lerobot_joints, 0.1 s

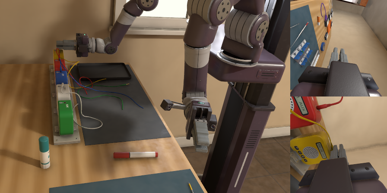R joints 12 56 70 28 -24 -67 -80, 657 -237 126, 99 16 1, -1 0 100, 7. L joints 32 22 84 87 47 -98 98, 255 503 181, 20 98 -1, 1 1 100, 10. Torso joints 815. Camera 511 1019 602, -18 -85 -49, -98 14 11
{"right_j1.pos": 12.5, "right_j2.pos": 56.3, "right_j3.pos": 69.7, "right_j4.pos": 28.5, "right_j5.pos": -23.5, "right_j6.pos": -67.1, "right_j7.pos": -80.1, "right_grip.pos": 7, "left_j1.pos": 32.1, "left_j2.pos": 22.0, "left_j3.pos": 83.8, "left_j4.pos": 86.6, "left_j5.pos": 47.0, "left_j6.pos": -97.8, "left_j7.pos": 98.5, "left_grip.pos": 10, "t1.pos": 814.6}

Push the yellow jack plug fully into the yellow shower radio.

{"right_j1.pos": 12.4, "right_j2.pos": 56.4, "right_j3.pos": 69.7, "right_j4.pos": 28.8, "right_j5.pos": -23.5, "right_j6.pos": -65.9, "right_j7.pos": -80.0, "right_grip.pos": 11, "left_j1.pos": 31.7, "left_j2.pos": 21.9, "left_j3.pos": 83.6, "left_j4.pos": 86.7, "left_j5.pos": 47.3, "left_j6.pos": -97.7, "left_j7.pos": 98.3, "left_grip.pos": 10, "t1.pos": 813.8}
